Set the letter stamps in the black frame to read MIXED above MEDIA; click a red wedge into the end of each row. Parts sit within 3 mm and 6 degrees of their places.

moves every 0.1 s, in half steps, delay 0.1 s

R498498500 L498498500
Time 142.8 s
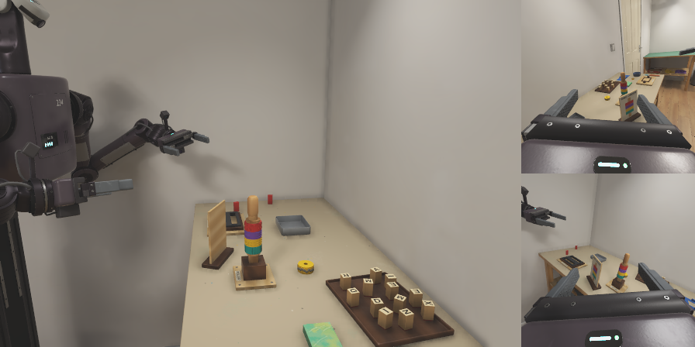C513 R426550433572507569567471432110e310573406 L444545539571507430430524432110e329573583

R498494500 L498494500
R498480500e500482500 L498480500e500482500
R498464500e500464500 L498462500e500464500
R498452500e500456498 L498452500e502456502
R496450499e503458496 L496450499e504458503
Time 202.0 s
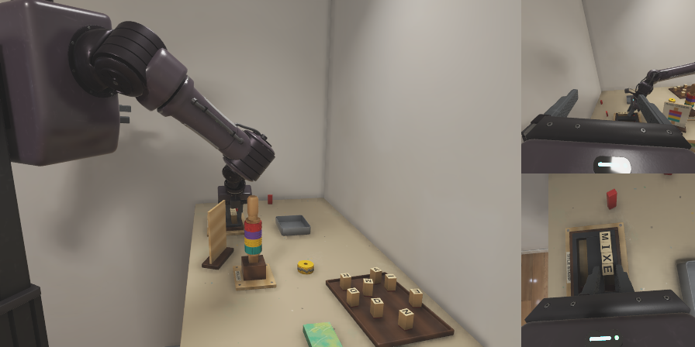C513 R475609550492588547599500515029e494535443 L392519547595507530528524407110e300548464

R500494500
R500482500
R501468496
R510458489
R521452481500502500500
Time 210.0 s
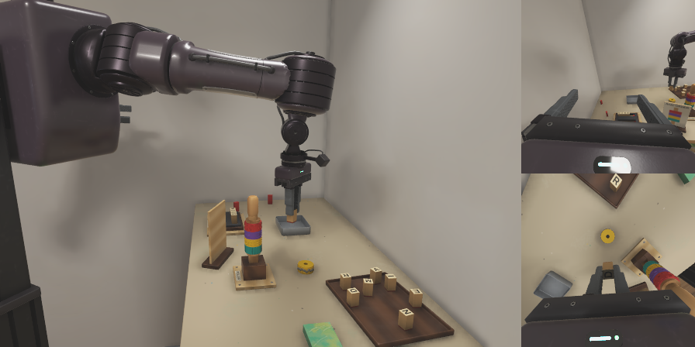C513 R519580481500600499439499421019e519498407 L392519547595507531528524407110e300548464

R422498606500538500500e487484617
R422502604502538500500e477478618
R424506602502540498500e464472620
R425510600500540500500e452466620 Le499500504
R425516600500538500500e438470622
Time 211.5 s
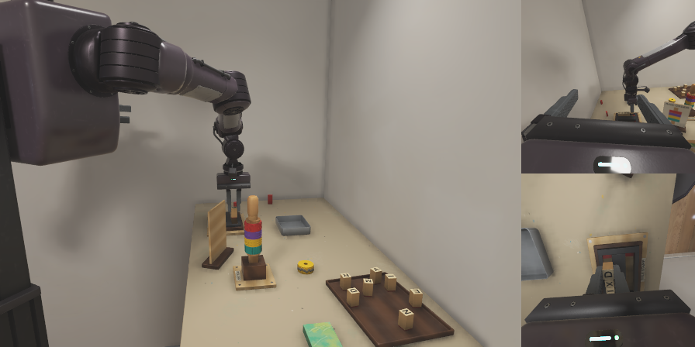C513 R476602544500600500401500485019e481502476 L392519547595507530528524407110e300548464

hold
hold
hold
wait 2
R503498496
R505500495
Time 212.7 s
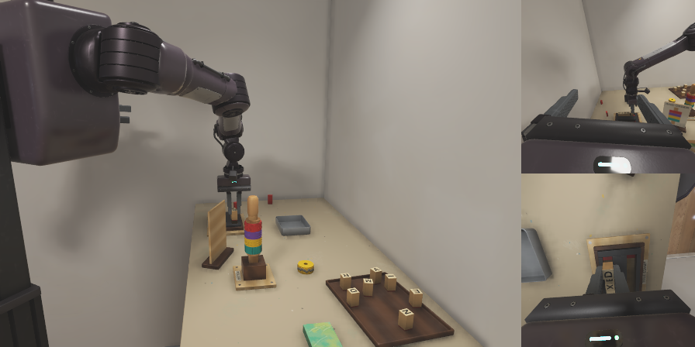C513 R476604543500600500401500485019e480503476 L392519547595507530528524407110e300548464

R500502498500500502500
R500506500
R498508502
R500508500
R500508500
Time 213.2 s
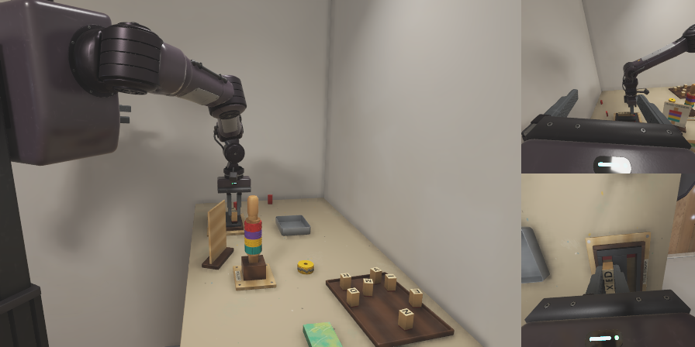C513 R476605545499600500401499485019e478504477 L392519547595507530528524407110e300548464

R500510500
R500510498
R501508496
R501506496
R501508496
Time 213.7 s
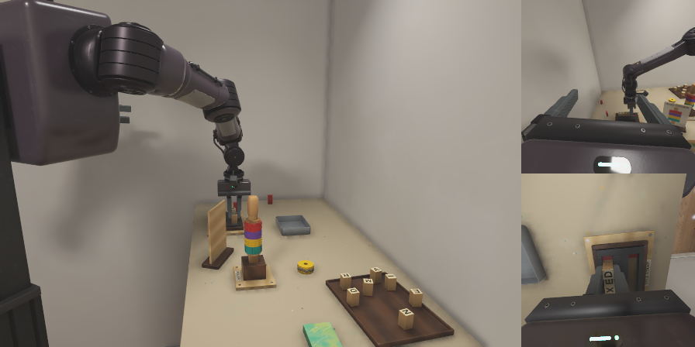C513 R476608545499600500401499485019e474506478 L392519547595507530528524407110e300548464

R499506496
R499504496
hold
hold
R501498494500500500510
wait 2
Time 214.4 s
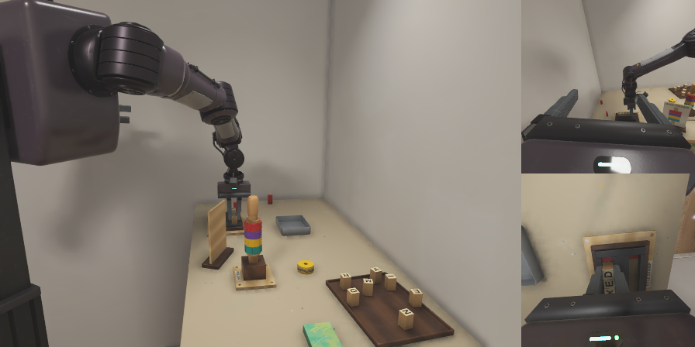C513 R476610545499600500401499485019e472508478 L392519547595507530528524407110e300548464

hold
hold
hold
hold
R501488496
R501474496
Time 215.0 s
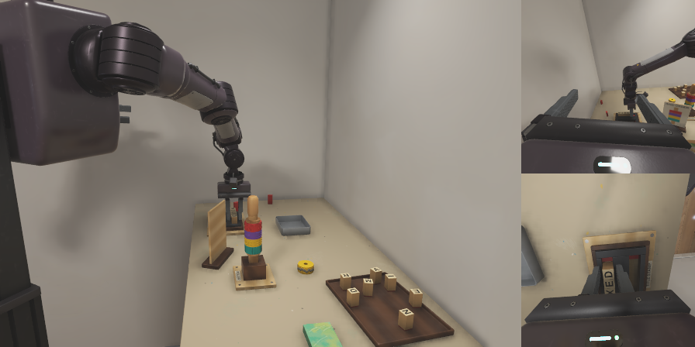C513 R476610545499600500401499485029e472508478 L392519547595507530528524407110e300548464

R506458489500498500500
R513448480
R532450458496492499500
R552456435492482499500
R567462417488474498500e566458463
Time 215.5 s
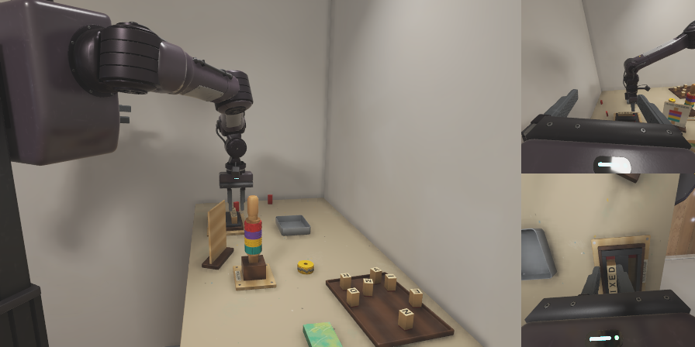C513 R479599541500600498402500482029e484500474 L392519547595507530528524407110e300548464

R576470406484468496500
R581476403483464493500e548460464
R581480403483464493500e542458464
R581484401483464491500e540464459
R581486401483464489500e537472455
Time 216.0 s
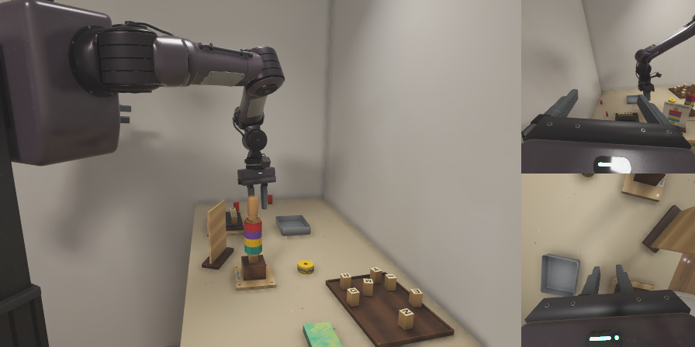C513 R500592517507599486412499453029e501488461 L392519547595507530528524407110e300548464

R581488401484464488500e533474454
R581492401486464488500
R581492403488464488500
R581494403488464486500
R581496403490464484500
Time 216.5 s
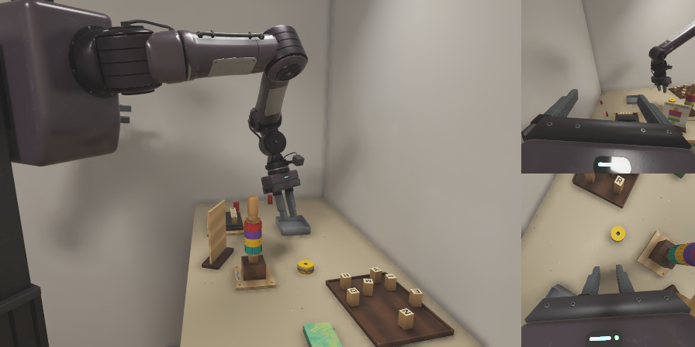C513 R522589490524594477433499426029e512481445 L392519547595507530528524407110e300548464

R579498402490464484500e530504416
R579500404492466485500e531524399
R579504404492466483500e523532382
R578508406494464483500e511538368
R576512408494464483500e500542361
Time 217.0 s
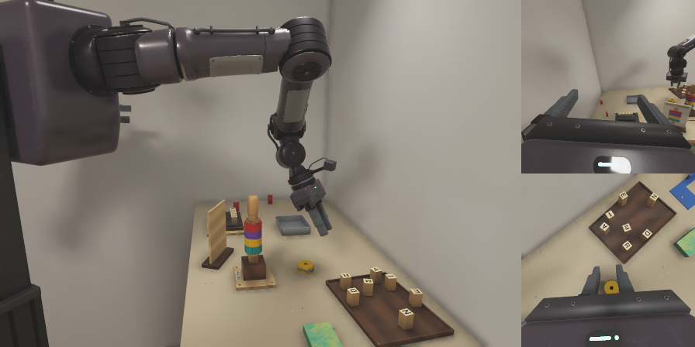C513 R544589463545587481462500408029e520483418 L392519547595507530528524407110e300547464

R572516411496470483500e484532370
R566522421498476486500e478516398
R549528442499482492500
R527536468501490496500
R510534487
